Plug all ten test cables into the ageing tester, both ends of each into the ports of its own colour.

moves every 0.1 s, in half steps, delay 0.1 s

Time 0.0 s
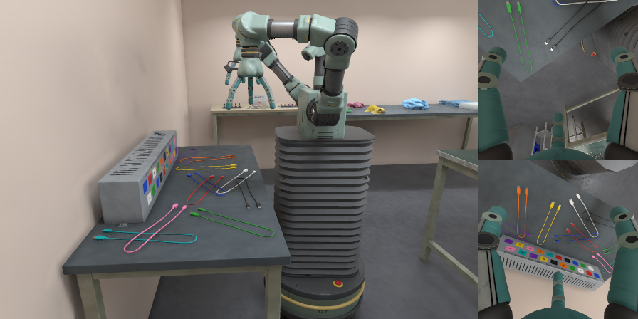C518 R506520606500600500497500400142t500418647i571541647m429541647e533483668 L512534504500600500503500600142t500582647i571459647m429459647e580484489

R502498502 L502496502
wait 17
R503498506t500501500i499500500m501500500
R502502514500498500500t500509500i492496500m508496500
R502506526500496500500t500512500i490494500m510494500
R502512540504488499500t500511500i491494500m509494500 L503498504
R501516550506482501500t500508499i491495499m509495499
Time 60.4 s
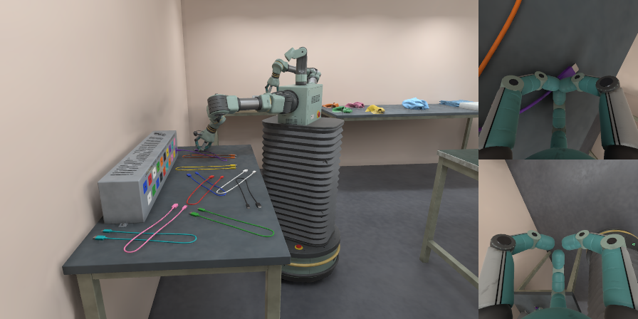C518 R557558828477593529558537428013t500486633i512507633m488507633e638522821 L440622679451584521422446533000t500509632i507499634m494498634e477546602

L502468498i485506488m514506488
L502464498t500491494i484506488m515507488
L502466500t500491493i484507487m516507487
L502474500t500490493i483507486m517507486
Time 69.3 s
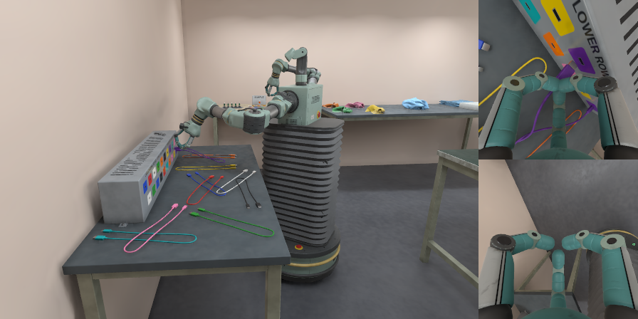C518 R557558828477593529558537428013t500486633i512507633m488507633e638522821 L428598602445583497417445500000t500507633i507499634m494498634e517560563

L492494501494510499500
L492494501494510499500
L494496501494510501500
L494498501
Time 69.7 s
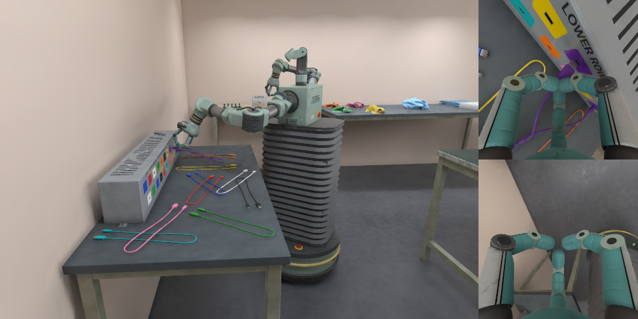C518 R557558828477593529558537428013t500486633i512507633m488507633e638522821 L426598602445583497417445507000t500507633i507499634m494498634e516559564

L496502503
L496504503
L497506505
L496502503
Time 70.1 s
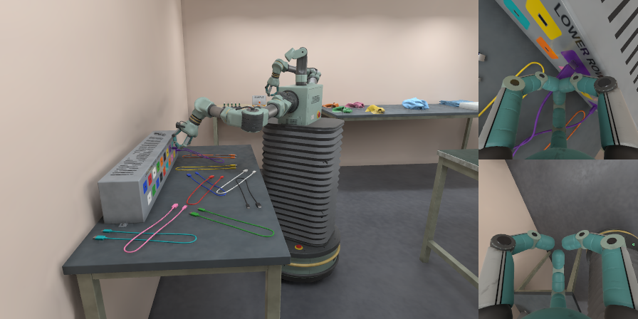C518 R557558828477593529558537428013t500486633i512507633m488507633e638522821 L425598602445583497417445509000t500507633i507499634m494498634e515558564

L496500501
L496496499
L494494497
L491494495
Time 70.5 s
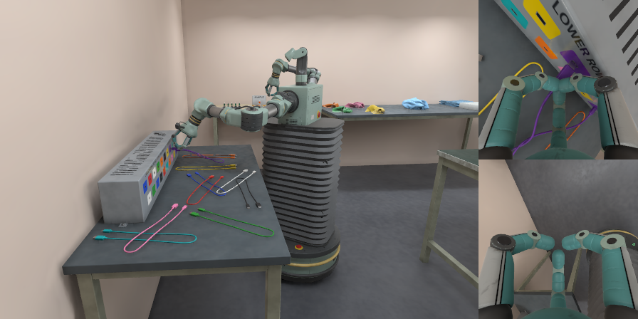C518 R558558828477593529558537428013t500486633i512507633m488507633e638522821 L425599603445583497417445509000t500507633i507499634m494498634e515558564

L489494493
L487496494
L485496494t500483485i474513474m526513474
Lt500486487i477511478m523512478
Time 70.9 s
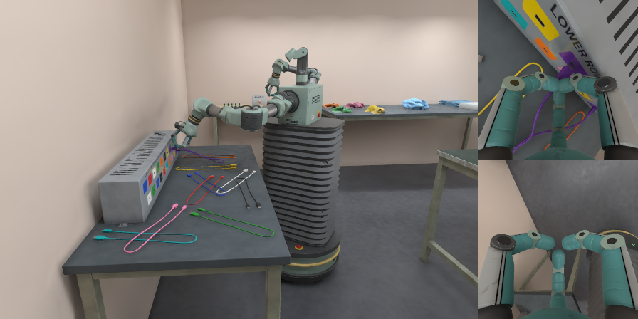C518 R558558828476593529558537428013t500486633i512507633m488507633e638522821 L424598603445584497417446509000t500507633i507498634m494498634e514557565

Lt500488490i479510482m521511482
Lt500491492i482509486m518509486
L489500491t500492493i484508488m516508488
Lt500491493i483508487m517509487
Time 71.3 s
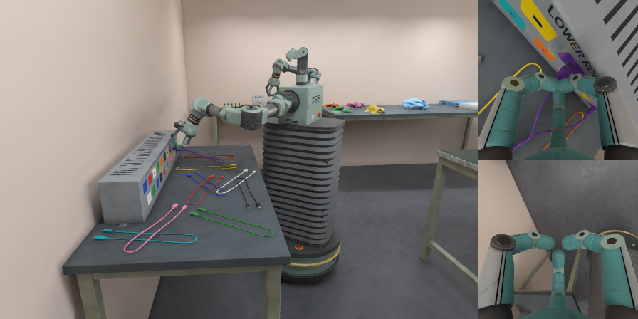C518 R558558828476593529558537428013t500486633i512507633m488507633e638522821 L424598603445584497417446509000t500507633i506497634m494497634e514557565

Lt500491492i483509485m518510485
Lt500490492i482510485
Lt500490491i482510484m519511484
L495500493t500489491i481510483m520511483
L501500494t500489490i481511482m520511482
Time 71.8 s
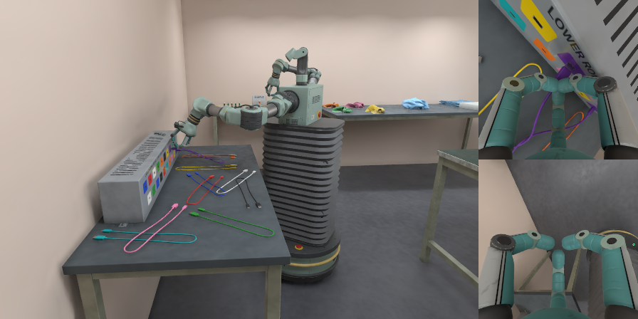C518 R558558828476593529558537428013t500486633i512507633m488507633e638522821 L424598603445584497417446509000t500506633i506497634m494497634e514557565

L507500495t500488490i480511482m521512482
L512498496i479511481m521512481
L520496495504494501500t500487489i479511480m522512480
L525496494510484501500t500487488i478511479m522512479
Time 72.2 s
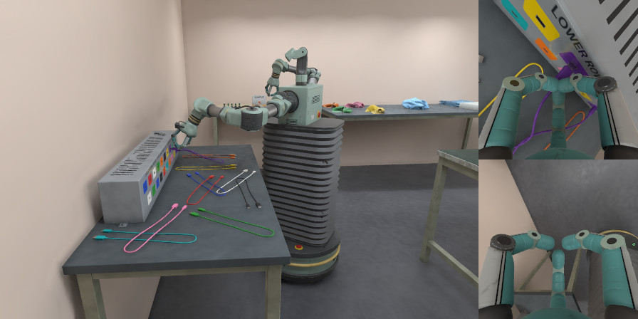C518 R557558828477593529558537428013t500486633i512507633m488507633e638522821 L425598602445583497417445509000t500507633i506498634m494497634e515558564

L524496497510482501500t500486487i477511478m523512478
L516496498t500485487i477512478m523512477
Li476512477m524512477
Lt500484486i476512476m524513476
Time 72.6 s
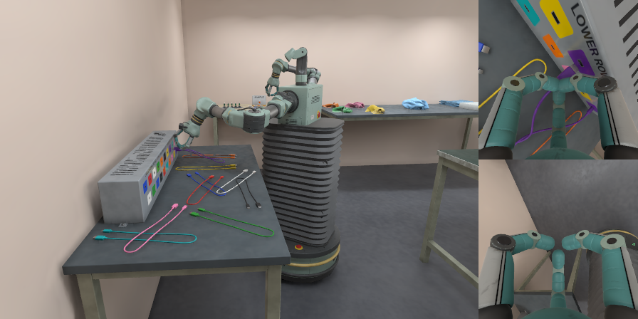C518 R557558828477593529558537428013t500486633i512507633m488507633e638522821 L428598601445583497417444500000t500507633i506498634m494498634e518559563

Li475512475m525513475
Lt500483485m525513474
Li474513473m526513473
Lt500483484m526514472
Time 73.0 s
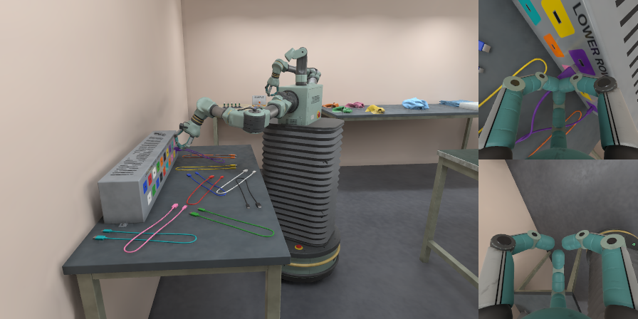C518 R557558828477593529558537428013t500486633i512507633m488507633e638522821 L428598601445583497417445500000t500507633i506499634m494498634e518559563

L502496500498500500500t500482484i473513472
L498496500494500501500t500482483i473513471m527514471
L494494503488500500500t500481483m527514470
L492494503484500498500
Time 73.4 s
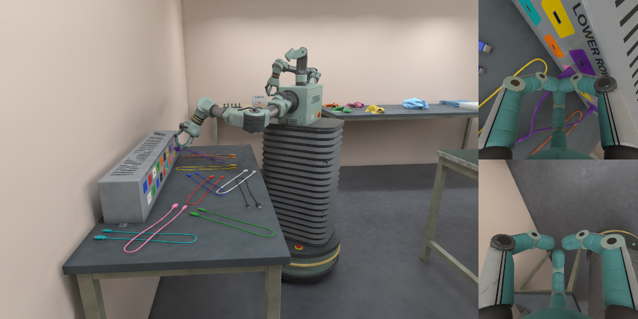C518 R557558828477593529558537428013t500486633i512507633m488507633e638522821 L428598601445583495417445501000t500507633i506499634m494498634e517559564

L492494503482500499500
L494494501482500499500
L494496503484500500500
L494498503
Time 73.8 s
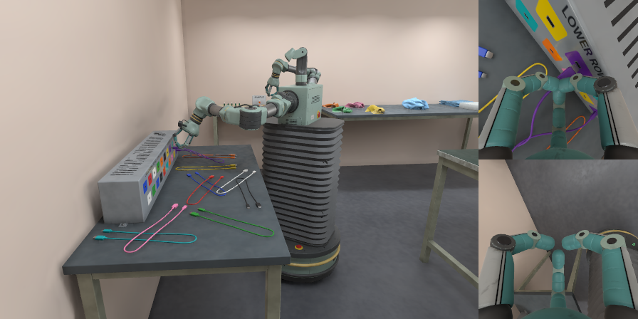C518 R557558828477593529558537428013t500486633i512507633m488507633e638522821 L426597602445583486416446506000t500507633i506499634m494498634e512555565

L496504503
L496506503
L496506503
L496502503
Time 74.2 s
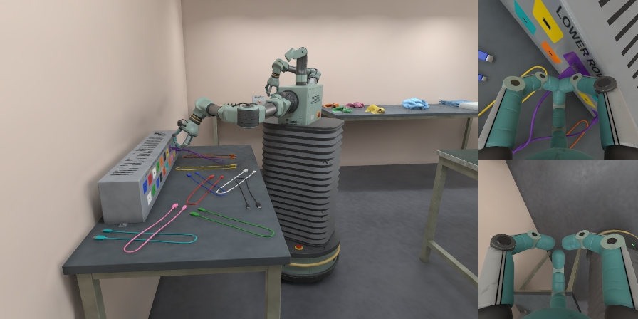C518 R557558828477593529558537428013t500486633i512507633m488507633e638522821 L425598602445582484416446508000t500507633i506499634m494498634e511555566

L496498501
L494494499
L492494499
L490492497
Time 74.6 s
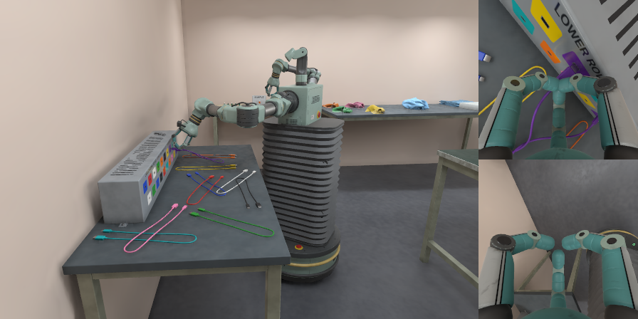C518 R558558828477593529558537428013t500486633i512507633m488507633e638522821 L425599602445582484416446508000t500507633i506498634m494498634e510554567

L488494498
L487494496
L487496496
L487496496
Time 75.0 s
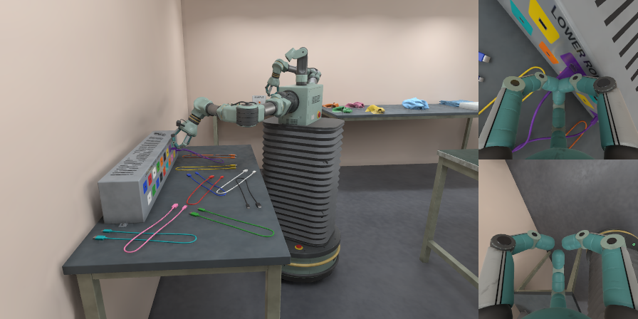C518 R558558828476593529558537428013t500486633i512507633m488507633e638522821 L424598602446582484416446508000t500506633i506498634m494498634e510554567

hold
hold
hold
L487498496501500504500
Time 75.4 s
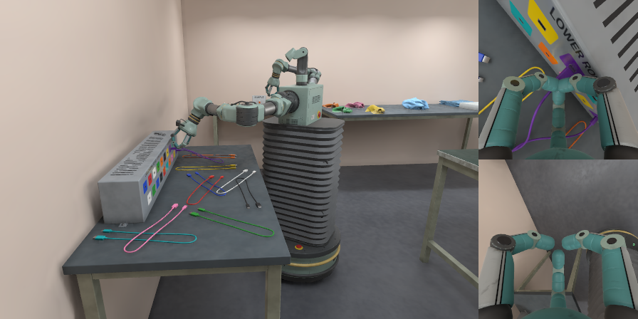C518 R558558828476593529558537428013t500486633i512507633m488507633e638522821 L424598602446582484416446508000t500506633i506498634m494498634e509553567

L483498496499500506500
L479498495499500508500
L473498494499500508500
L469496492
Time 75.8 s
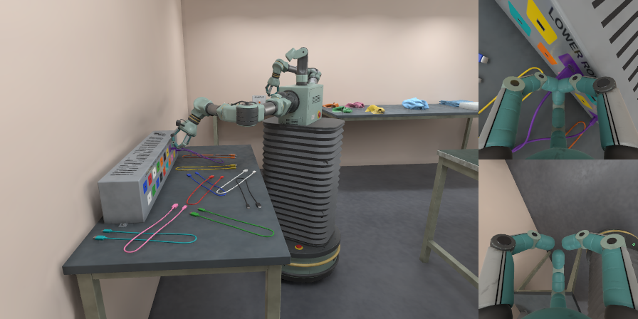C518 R558558828476593529558537428013t500486633i512507633m488507633e638522821 L423598603444581484417445508000t500506633i506497634m494497634e509553567

L468498490499500504500i472515470
L473498492
L475502495
L483502496
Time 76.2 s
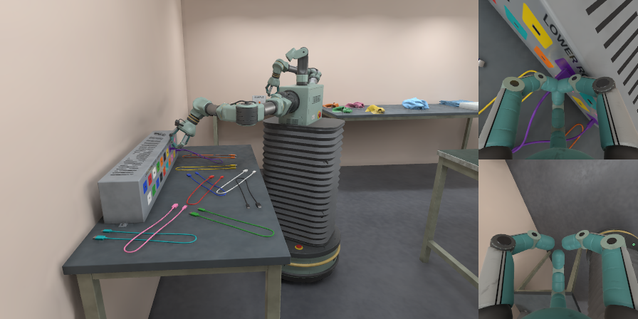C518 R558558828476593529558537428013t500486633i512507633m488507633e638522821 L421597602443581483418444508000t500505633i506497634m494496634e509553568

L492502497
L499502496m527516471
L506502497
L504502499500500502500
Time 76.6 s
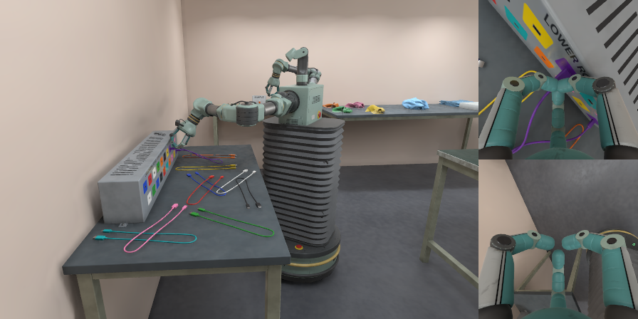C518 R558558828476593529558537428013t500486633i512507633m488507633e638522821 L422598602442580483418443508000t500505633i506497634m494497634e509553567

hold
hold
hold
hold
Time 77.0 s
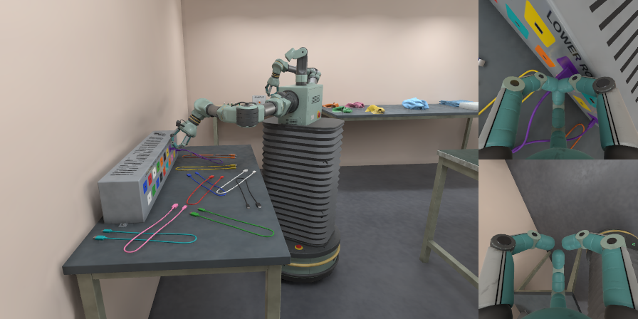C518 R557558828477593529558537428013t500486633i512507633m488507633e638522821 L422598602442580483419442508000t500506633i506497634m494497634e510554567

hold
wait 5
R491506495500508500500 L502500500t500483483i473514471m527515471
R481514493502518502500 L506500499t500491489i482509482m517510482
R473518492502530502500 L510502499t500504497i498500494m501500494
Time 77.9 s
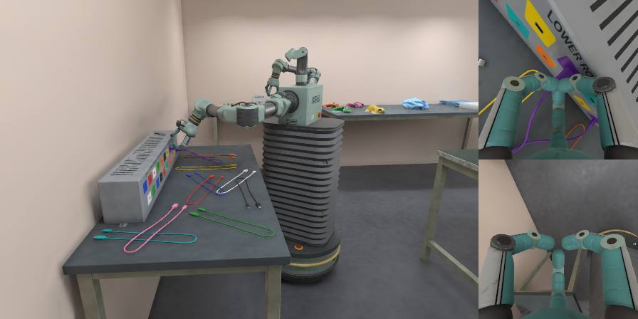C518 R557558828477593529557537426013t500486633i512507633m488507633e638522821 L423598602442580483419442508000t500506633i506498634m494498634e510554567

R475516491504540501500 L512500500t500510500i508494498m492494498
R477514491502546502500 L516498500i509492499m490492499
R479516491504548501500 L518494501t500507502i510492501
R477518491505548503500 L518486500i505496501m495497501
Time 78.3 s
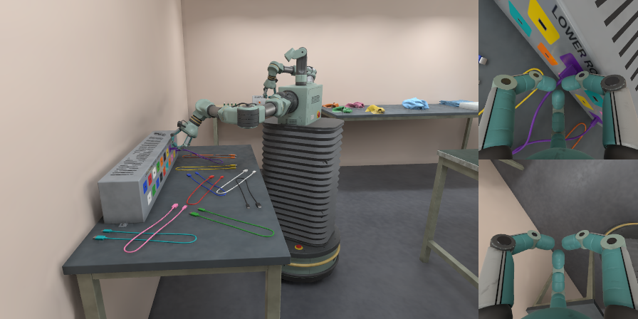C518 R552561826484592536538539416013t500486633i512507633m488507633e630519822 L424599602442580483419442508013t500515633i513493632m488493631e512555566

R473518492504548501500 L518478501i501499501m499499501
R471520492504548501500 L525466503m500500501e510512497
R468520490504548501500 L532456510i499501500
R468522490504548501500 L540442527502502498500
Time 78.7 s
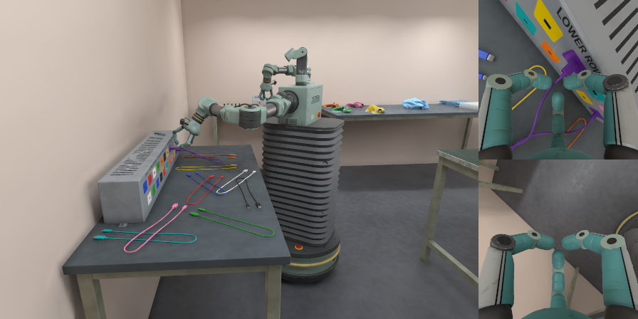C518 R547565825496591542509542410013t500486633i512507633m488507633e616514822 L428594603442580484419442508019t500517633i515491633m485491633e514557565

R468520490504546501500 L547432548503504495500t500498500i497502500m503502500
R469522492504546499500 L548426570505506493500t500495497i494504496m506504496
R469522492504548499500 L548424586509510489500t500498500i498501500m502501500
R469522492504548499500 L543428595510512486500t500495497i493504495m507504495
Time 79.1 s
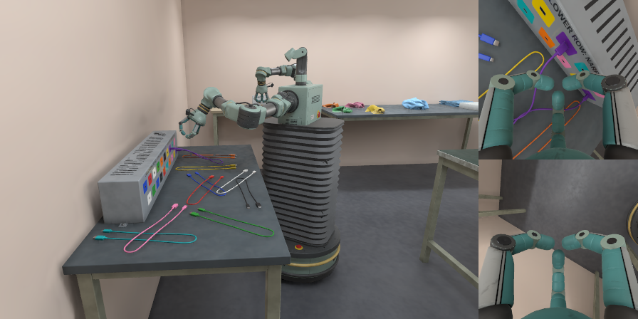C518 R542569824506590543487544411013t500486633i512507633m488507633e606513821 L435584611443581487418444509012t500514631i512493631m488493631e512555566

R469522492504548499500 L542430597510512484500t500502501i501499501m499499501
R469522492504548499500 L542432599510512484500t500501501i501499502m499499502
R469522492504548499500 L542432599510512484500i503498503m497498503
R469522492504548499500 L542432599510512484500
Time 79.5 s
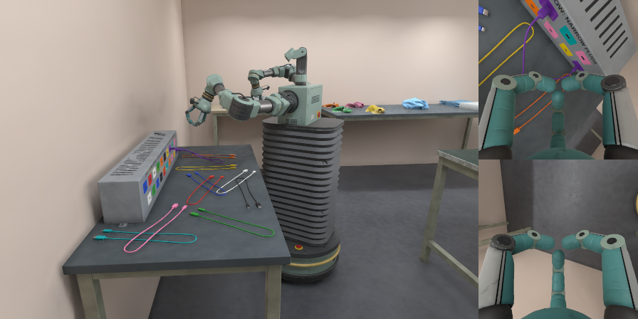C518 R535573822521589541460546421013t500486633i512507633m488507633e590513818 L443572630451587497413452512012t500514632i512493632m488493632e502544573

R469520492504546497500 L541434595510512484500e455430551
R469520492504546497500 L538440588510512484500
R471520492504548497500 L533448576508512485500
R473520494504548497500 L527456563506508487500
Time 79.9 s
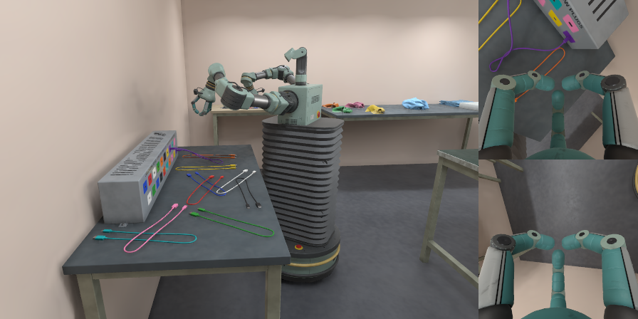C518 R531577821532588536442548434013t500486633i512507633m488507633e581515816 L449563644458591504410458515013t500514632i512493632m488493633e496535579

R473518494504548497500 L521464550505506491500
R475516495504548497500 L514478530
R475516495502548498500
R477514495502546498500
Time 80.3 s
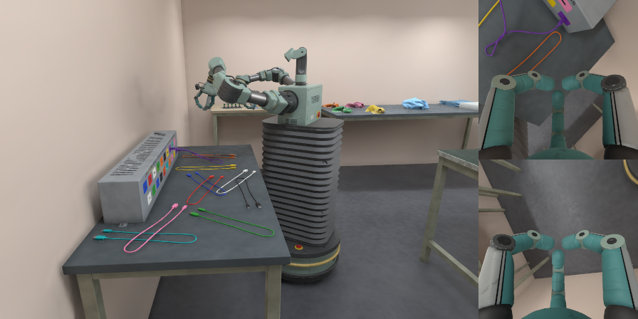C518 R526580819543586527427551454013t500486633i512507633m488507633e571518812 L452558652463593507409462517013t500514632i512493632m488493633e492529585

R479514495502546498500 L504496499
R481514497501546496500
R484514498501546496500
R479516497502538498500
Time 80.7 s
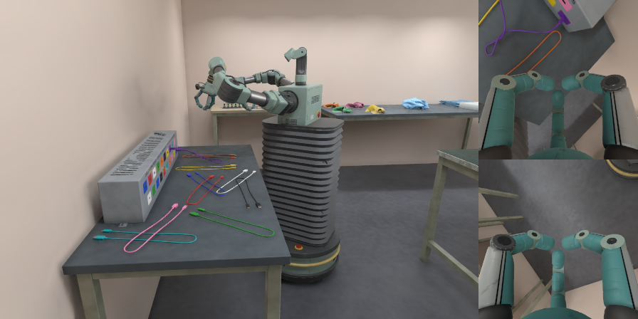C518 R522583818551585514418553477013t500486633i512507633m488507633e563522809 L452558652463593507409462517013t500514632i512493632m488493633e492529585

R477516495502526500500
R483512494500514500500
hold
hold
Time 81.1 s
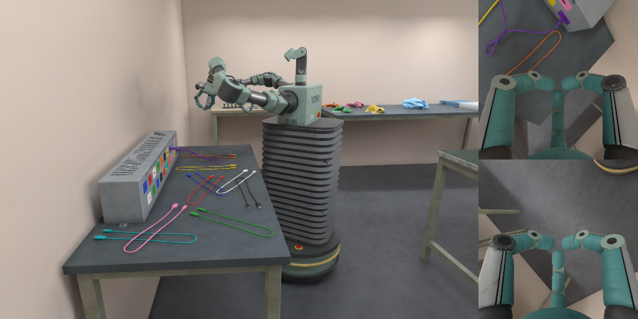C518 R518586817553584507416554490013t500486633i512507633m488507633e557526805 L452558652463593507409462517013t500514632i512493632m488493633e492529585

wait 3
R504500501
R505500503
hold
hold
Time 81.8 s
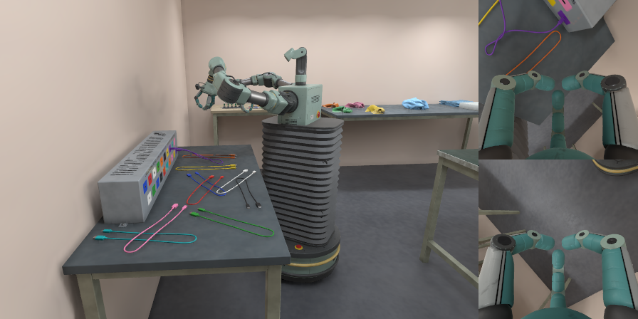C518 R518586818553584507416554490013t500486633i512507633m488507633e557526805 L452558652463593507409462517013t500514632i512493632m488493633e492529585

hold
hold
B500501501
B500505504
B500507506
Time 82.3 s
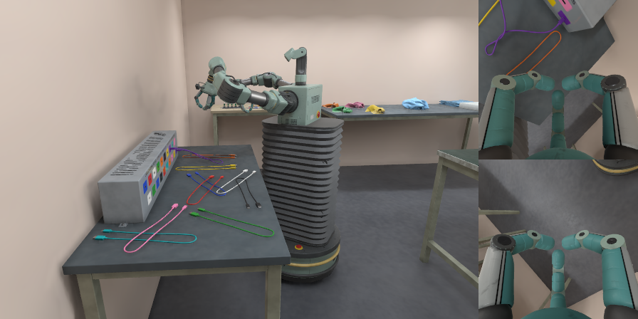C518 R518586818553584507416554490013t500486633i512507633m488507633e556527805 L452557652463593507409462517013t500514632i512493632m488493633e492529585

B500505505
hold
L505496503 B500502501
B500502502
